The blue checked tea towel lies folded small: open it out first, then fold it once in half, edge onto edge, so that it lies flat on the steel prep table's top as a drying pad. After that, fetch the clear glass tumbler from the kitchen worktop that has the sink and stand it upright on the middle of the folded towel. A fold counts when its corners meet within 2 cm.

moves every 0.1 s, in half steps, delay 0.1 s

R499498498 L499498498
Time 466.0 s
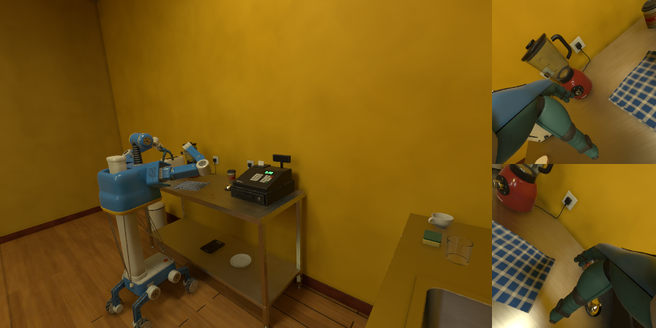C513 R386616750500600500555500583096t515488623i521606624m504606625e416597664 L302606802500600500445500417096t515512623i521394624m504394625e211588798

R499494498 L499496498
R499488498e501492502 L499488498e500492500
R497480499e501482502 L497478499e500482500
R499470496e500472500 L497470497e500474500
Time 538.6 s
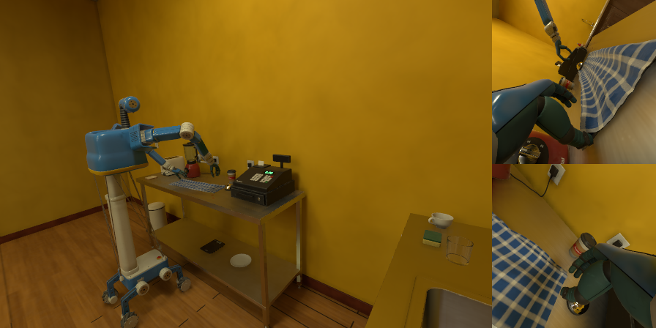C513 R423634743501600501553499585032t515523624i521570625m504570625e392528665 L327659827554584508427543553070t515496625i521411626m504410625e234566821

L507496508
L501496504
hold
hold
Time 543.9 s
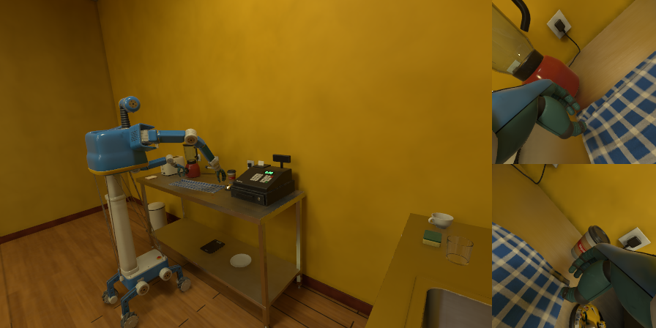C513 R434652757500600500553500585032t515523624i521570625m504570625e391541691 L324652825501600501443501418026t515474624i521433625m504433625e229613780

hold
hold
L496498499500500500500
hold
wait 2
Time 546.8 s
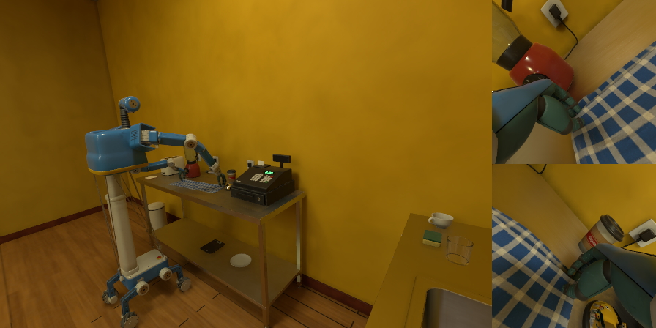C513 R435662757499600499553501585019t516529625i521564626m504561625e388551696 L325662825500600500446500416011t515466624i521440625m504441625e231614777

Ri500494500m500495500 Lt500496500i500505500m500505500
Rt499505500i500494500m500495500 Lt500496500i500505500m500505500
Rt499505500i500494500m500495500 Lt500496500i500505500m500505500
Rt500506500i500494500m500494500 Lt500495500i500506499m500505500
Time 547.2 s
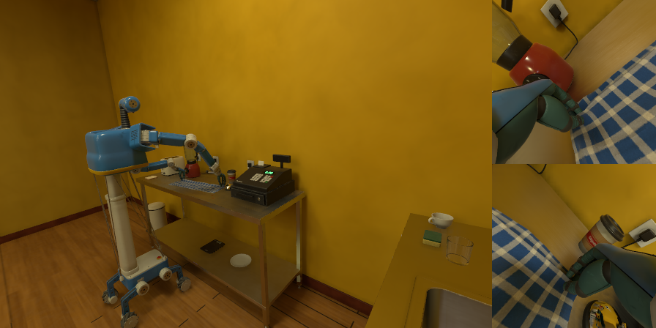C513 R435662757499600499553501585005t515535625i521557626m504554626e388551696 L325662825500600500446500416000t516462625i521446626m504447625e231614777

Rt500506500i500493499m500494500 Lt500494500i500507499m500505500
Rt500506500i500493499m500494500 L497498499i499504499m500501499
Rt500508499i500494498m500496499 Lt501485495i498511496m500505497
Rt501509497i499494498m500496498 Lt503473489i497517493m501509495
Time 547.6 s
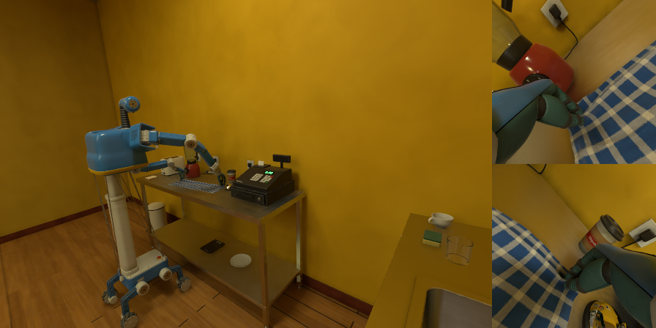C513 R434662757499600499553501585000t515538626i521552626m504550627e388551696 L325662825500600500446500416000t515462626i522448626m504449626e231614777

Rt502521492i498487495m501492495 Lt504466484i497523489m501512494
Rt504532486i497481491m501488493
Rt505535484i498479490m501488493 Lt504468485i495519491
Li496520490
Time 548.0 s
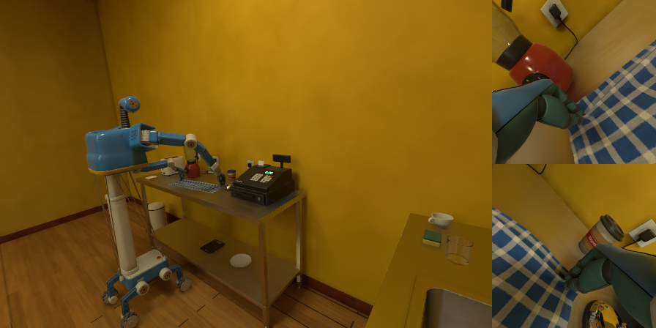C513 R434662757499600499553501585000t515538626i522550625m506549626e388551696 L325662825500600500446500416000t514460625i522451625m506449626e231614777

hold
hold
R495494498504500499500 L497494497502500499500
R492490494507500495500 L496488495505500496500
R489484491511500494500 L495480491511500494500
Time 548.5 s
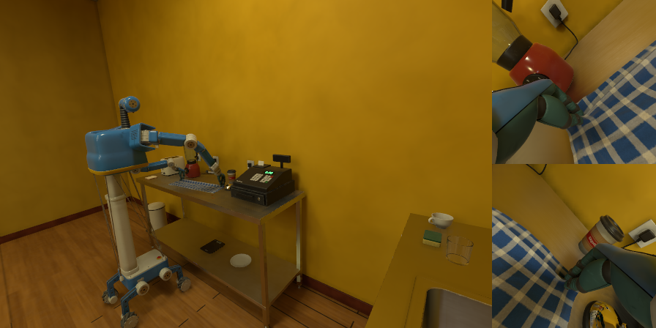C513 R434662758500600500553500585000t514538626i521550626m506549626e389551694 L324661825500600500446500416000t513460625i522450626m506449626e231614777

R488474489514500491500 L494476487514500491500
R485466488518500490500 L492470484517500488500
R486460490523500486500 L493464481521500486500
R487458492524500485500 L494464483521498486500
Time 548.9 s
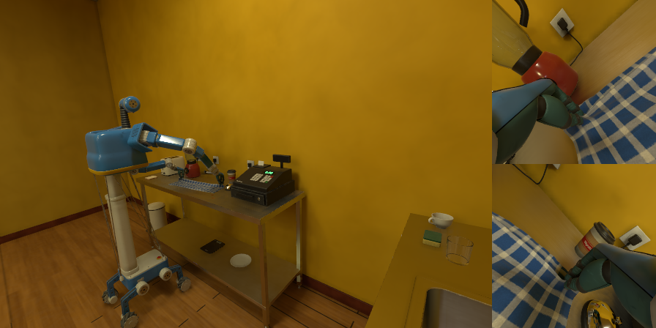C513 R432658756506599509553489584000t514538626i521550626m506549626e390559673 L324657823507599510447512416000t513460625i522450625m506449626e226615774

R490460491523502486500 L493470486519500487500
R492470496518500490500 L494478489516500490500e482504489
R493480498511500494500 L495484493511500494500
R494488502505500496500 L497490499
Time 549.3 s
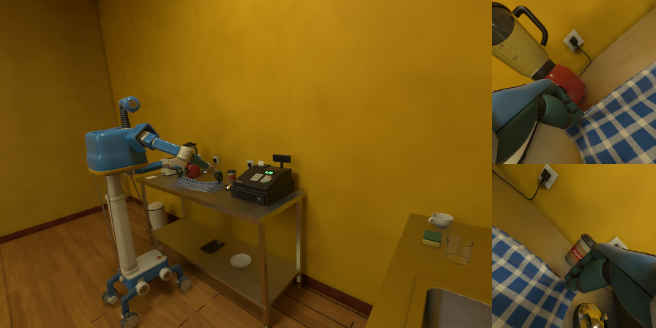C513 R431651754515596524551471581000t514538626i521550625m506549626e385569656 L323650820515596524449528419000t513460625i522450625m506449626e221617769

L498496501502500499500
R496496501502500499500
hold
hold
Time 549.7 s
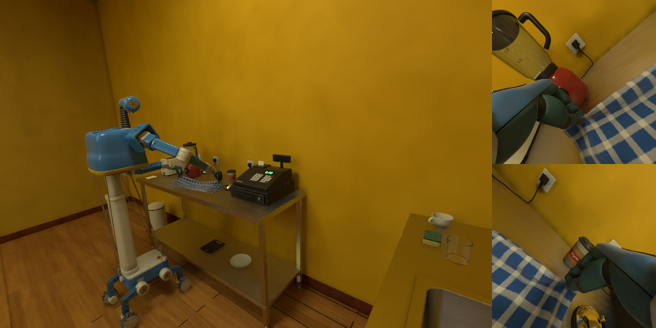C513 R431650754517595526551469580000t514538626i521550625m506548626e384571654 L324649820516595526449531420000t513460625i522451625m506449626e221617769

hold
hold
L496498501
R497496503
L496498501
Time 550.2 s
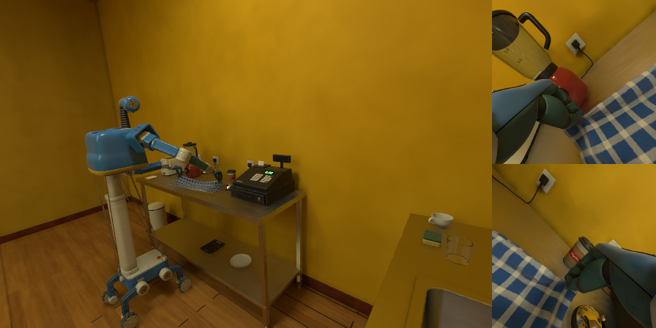C513 R431650754517595527551468580000t514538626i521550625m506548626e384571654 L324649820516595526449531420000t513460625i522451625m506449626e221617769

hold
hold
R497496499 L496496499
R496490495498500501500 L494490496498500501500
R493482492495500504500 L493484492494500502500
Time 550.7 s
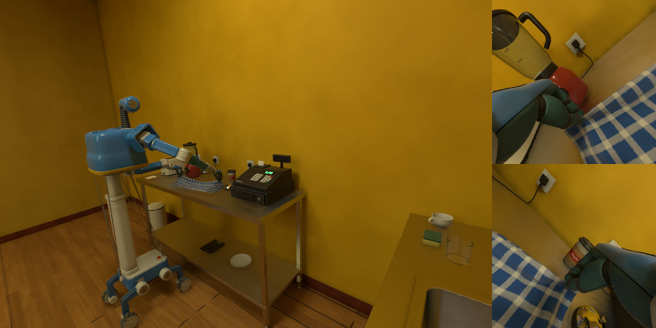C513 R431649755517595527551468580000t514538626i521550625m506548626e384571655 L323649820516595526449531420000t513460625i522451625m506449626e221617769

R488470485492500507500 L488472485491500505500
R484462478486500509500 L484462478487500506500
R482458472484500508500 L481458475486500509500
R483458474486500509500 L481460475486500509500
